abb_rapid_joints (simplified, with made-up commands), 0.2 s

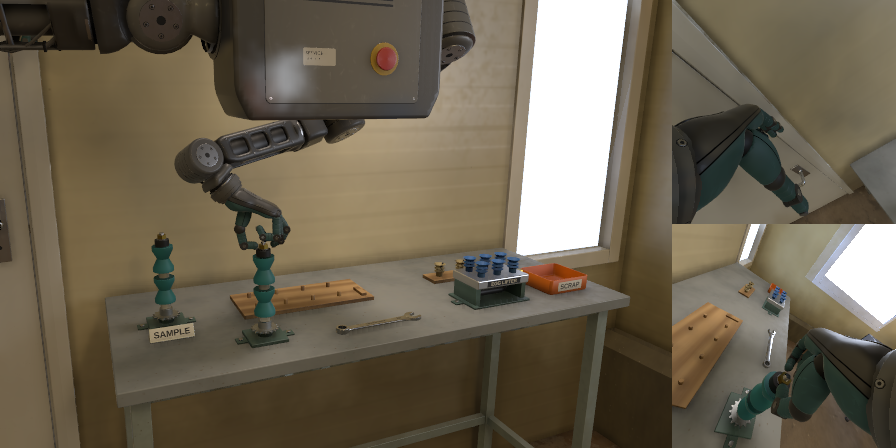R joints 60 -10 -109 94 83 -115 -144, 197 44 192, -1 -9 -100, -19 -98 9, 12, tips 17 28 106, 18 67 108, 6 43 74, -10 40 66. L joints 19 84 13 115 83 -89 24, 456 444 598, 0 0 -100, -100 0 0, 96, tips 15 12 123, 21 -106 124, 4 -106 125, -13 -107 122. Torso joints 565. Base. Camera -863 361 509, 89 -40 -23, -41 -91 1
T_ROB_R: MoveAbsJ [60.0,-10.0,-109.2,93.8,82.8,-115.4,-143.8], v10, fine, tool0;
T_ROB_R: g_MoveTo 12.0;
T_ROB_R: Set_thumb [17.1,27.8,106.3];
T_ROB_R: Set_index [17.7,66.6,108.2];
T_ROB_R: Set_middle [6.3,43.1,73.9];
T_ROB_R: Set_ring [-10.0,40.4,65.9];
T_ROB_L: MoveAbsJ [19.5,83.8,13.3,115.2,82.9,-88.6,23.6], v10, fine, tool0;
T_ROB_L: g_MoveTo 96.0;
T_ROB_L: Set_thumb [15.0,12.0,123.1];
T_ROB_L: Set_index [21.1,-105.6,124.2];
T_ROB_L: Set_middle [4.0,-106.2,125.3];
T_ROB_L: Set_ring [-12.6,-106.9,121.5];
Set_torso [564.8];
Set_base [0.0,0.0,0.0];

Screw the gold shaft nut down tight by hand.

T_ROB_R: MoveAbsJ [60.2,-10.4,-109.7,94.0,82.4,-115.6,-144.7], v10, fine, tool0;
T_ROB_R: g_MoveTo 11.0;
T_ROB_R: Set_thumb [17.9,28.1,106.1];
T_ROB_R: Set_index [17.7,64.6,107.2];
T_ROB_R: Set_middle [6.3,43.2,73.2];
T_ROB_R: Set_ring [-9.9,40.4,65.8];
Set_base [0.0,0.1,0.0];
